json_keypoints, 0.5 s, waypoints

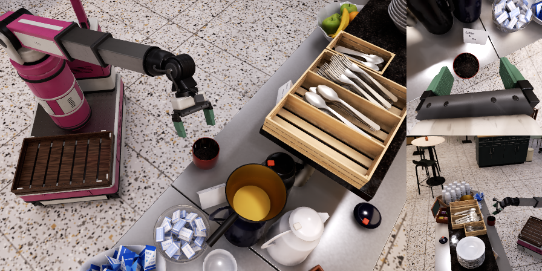R 600 723 183, 66 19 -73, 45 -87 18, 94. Camera 1108 695 950, -53 5 -85, 10 99 0
{"arm": {"points": [520.9, 700.7, 269.9, 574.7, 772.9, 172.3, 625.8, 673.2, 193.3]}}

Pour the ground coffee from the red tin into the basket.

{"arm": {"points": [441.3, 726.9, 199.2, 516.1, 794.9, 113.0, 532.4, 682.0, 113.4]}}
